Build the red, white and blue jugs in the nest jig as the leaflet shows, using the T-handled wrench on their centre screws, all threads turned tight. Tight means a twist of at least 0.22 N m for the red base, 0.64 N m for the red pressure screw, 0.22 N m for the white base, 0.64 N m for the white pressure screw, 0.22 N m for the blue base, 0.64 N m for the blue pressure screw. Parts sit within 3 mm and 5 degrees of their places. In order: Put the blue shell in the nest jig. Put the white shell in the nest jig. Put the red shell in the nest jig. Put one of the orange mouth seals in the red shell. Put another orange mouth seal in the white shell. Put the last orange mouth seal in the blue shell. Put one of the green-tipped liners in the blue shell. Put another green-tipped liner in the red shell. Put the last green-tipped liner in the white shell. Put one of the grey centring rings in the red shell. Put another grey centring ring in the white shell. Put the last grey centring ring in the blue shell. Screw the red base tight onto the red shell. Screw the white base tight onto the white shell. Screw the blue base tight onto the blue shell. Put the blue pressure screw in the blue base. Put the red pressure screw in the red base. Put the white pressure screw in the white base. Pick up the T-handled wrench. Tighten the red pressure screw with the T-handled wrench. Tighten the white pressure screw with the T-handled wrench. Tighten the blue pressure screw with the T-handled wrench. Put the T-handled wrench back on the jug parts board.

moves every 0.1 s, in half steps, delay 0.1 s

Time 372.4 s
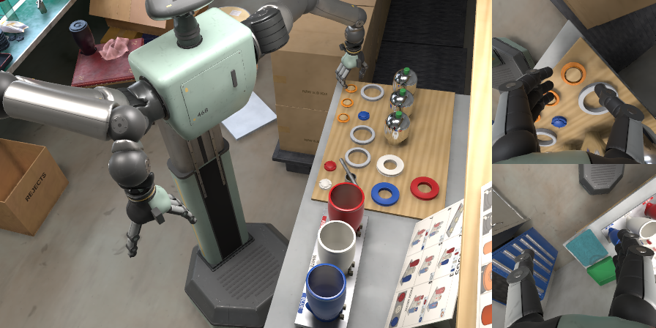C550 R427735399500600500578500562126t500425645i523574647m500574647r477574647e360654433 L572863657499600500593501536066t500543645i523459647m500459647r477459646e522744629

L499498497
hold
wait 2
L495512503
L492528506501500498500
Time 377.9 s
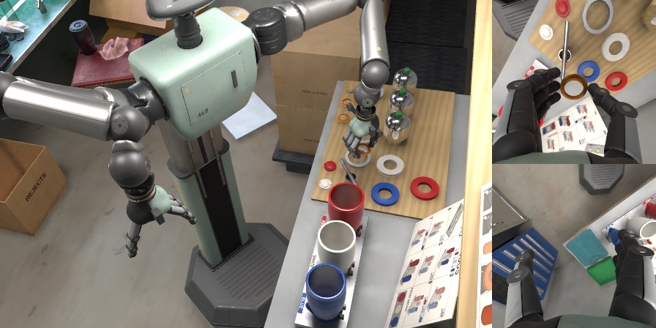C550 R427735398500600500578500562126t500425645i523574647m500574647r477574647e360654433 L560819517500600500593500536044t500532645i523471647m500470647r477471647e573718582

L453480391t500501500i500498500m500499500r500498500e536474360
L450486392t500499500i500501500m500501500r500501500
L451492398500500500500
L457504411i500501500
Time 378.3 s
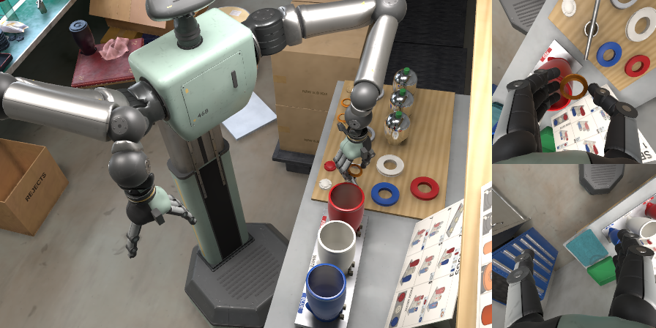C550 R427735398500600500578500562126t500425645i523574647m500574647r477574647e360654433 L550816493500600500593500537044t500532645i523471647m500470647r477471647e579714552

L462516427
L475526452m500502500
L486534477t500499500
L494530492
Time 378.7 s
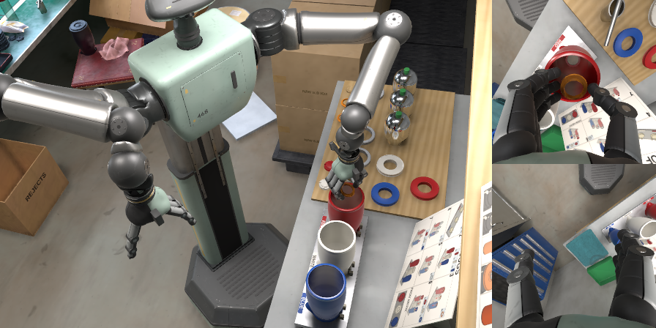C550 R426735398500600500578500562126t500425645i523574647m500574647r477574647e359654433 L544821481500600501593500537043t500531645i523471647m500471647r477472647e578717537

L498520499i500501500
L499510504t500499500
Lr500501500
L499500502
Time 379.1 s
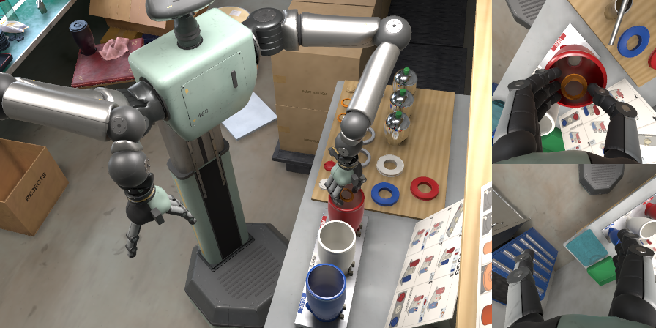C550 R427735398500600500578500562126t500425645i523574647m500574647r477574647e359654433 L544824481500600500593500537042t500531645i523472647m500471647r477472647e578719536

Lt500499500
hold
Lm500502500
Lt500499500
